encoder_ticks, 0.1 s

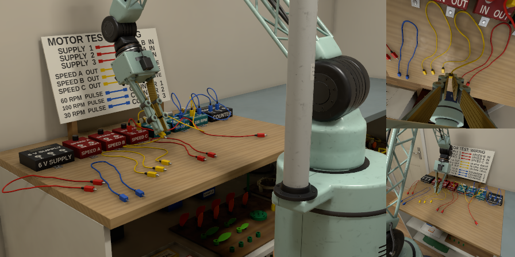R joints -7 37 111 4 64 -2, 557 87 104, -53 -1 -85, 10 -99 -5, 12. Torso joints 47. Camera -522 988 489, 69 -67 -27, -70 -71 -2
1966,2468,3315,2090,2771,2022,12,47

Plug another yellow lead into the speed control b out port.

1975,2412,3359,2115,2670,2010,0,47
